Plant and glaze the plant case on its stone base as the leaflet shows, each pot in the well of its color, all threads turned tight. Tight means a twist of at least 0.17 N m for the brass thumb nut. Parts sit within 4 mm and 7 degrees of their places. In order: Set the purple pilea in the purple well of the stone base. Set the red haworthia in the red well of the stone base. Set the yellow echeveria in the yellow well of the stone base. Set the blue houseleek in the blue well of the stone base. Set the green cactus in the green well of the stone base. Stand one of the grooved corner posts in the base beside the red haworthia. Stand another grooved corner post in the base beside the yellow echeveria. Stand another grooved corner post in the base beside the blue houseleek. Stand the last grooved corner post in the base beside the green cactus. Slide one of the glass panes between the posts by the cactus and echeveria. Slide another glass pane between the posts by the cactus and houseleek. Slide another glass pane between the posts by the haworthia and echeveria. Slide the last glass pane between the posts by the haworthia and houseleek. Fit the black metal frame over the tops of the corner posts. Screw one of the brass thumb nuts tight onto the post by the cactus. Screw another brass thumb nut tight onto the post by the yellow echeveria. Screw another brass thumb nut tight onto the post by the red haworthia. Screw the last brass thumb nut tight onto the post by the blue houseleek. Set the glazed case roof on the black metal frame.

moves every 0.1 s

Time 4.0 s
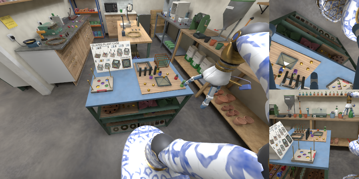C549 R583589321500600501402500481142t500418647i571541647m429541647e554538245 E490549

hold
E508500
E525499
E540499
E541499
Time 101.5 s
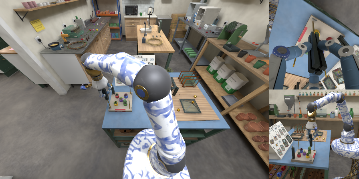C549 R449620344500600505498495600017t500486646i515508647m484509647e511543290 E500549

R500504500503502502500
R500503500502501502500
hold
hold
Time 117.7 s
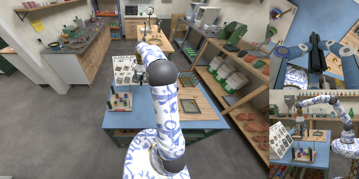C549 R510622385505600500600495502016t500488646i515508646m484509646e521548306 E500549

R451484501
R456487501
R465492500
R476499500
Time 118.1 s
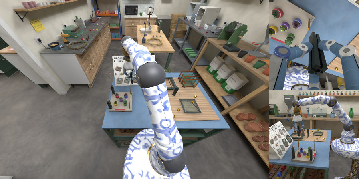C549 R491617385505600500600495501016t500488646i515508646m484509646e513552308 E500549

R487506500
R495508500i486496494m514496494
hold
hold
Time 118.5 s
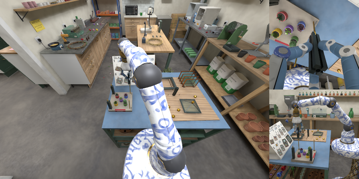C549 R487619385505600500600495501016t500488646i515509647m484509646e512553308 E500549

Rt500506497i485495493
hold
hold
R501503500501500499500
R501506501502500498500
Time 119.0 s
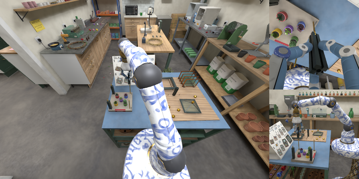C549 R487620385506600501600494501016t500488646i515509647m484509646e511553308 E500549

R501505500501500498500
hold
R500500500
hold
hold
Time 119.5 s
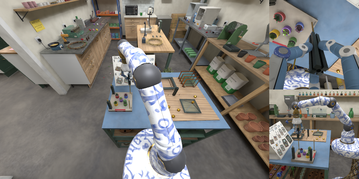C549 R487621386507600502600493501016t500488646i515509647m484509646e511553308 E500549

hold
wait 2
R501501500
R501503500
R500504500t500505497i484496492m515495493
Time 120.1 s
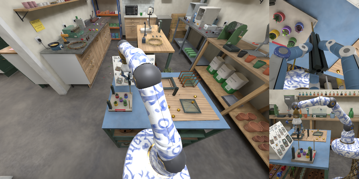C549 R488622386507600502600493501016t500488646i515509647m484509646e511553308 E500549

R500505500
R500505500
R500505500
R500505499
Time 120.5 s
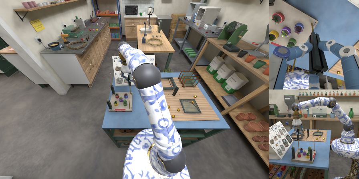C549 R488625386507600501600493501016t500488645i515509646m484509646e511554308 E500549

R500505499
R500499500
Rt500504498i485496493m515496493
hold
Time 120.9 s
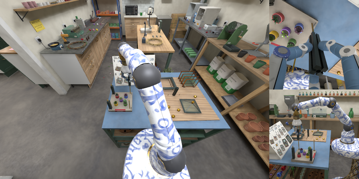C549 R488625386507600502600493501016t500488645i515509646m484509646e511554308 E500549

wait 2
Rt500504499
hold
R501500499
hold
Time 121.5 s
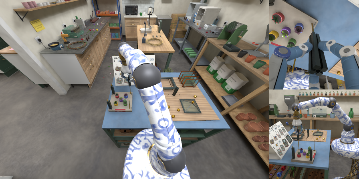C549 R488625386507600502600493501016t500488646i515509646m484509646e511553308 E500549

R501500498m515497493
R501500498
R501500500
R500500501
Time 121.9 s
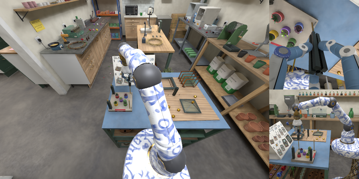C549 R488625385507600502600493501016t500488646i515509646m484509646e511553308 E500549

R498501502
R498501502m516497493
hold
R501500499
